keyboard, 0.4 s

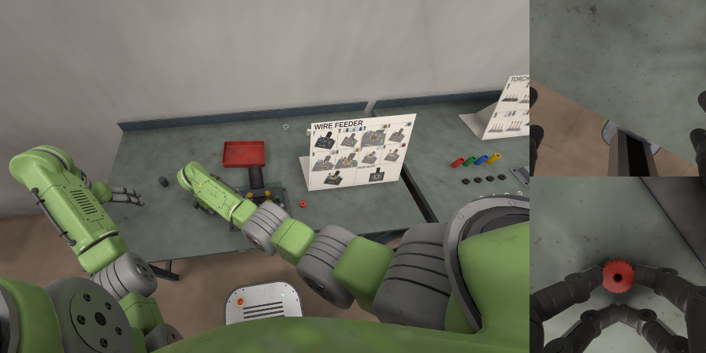R -221 806 344, 0 100 0, 85 0 -53, 19, tips 18 -17 146, 18 18 146, -18 5 145, -18 -4 145. L -471 620 253, 0 100 0, 80 0 61, 126, tips 18 74 147, 18 -74 147, -18 -74 147, -18 74 147. Base. Head -8 58. Camera 825, 0 85 53, 100 0 0

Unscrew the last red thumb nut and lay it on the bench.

R> f3 w1 x15 index 0 -1 -3
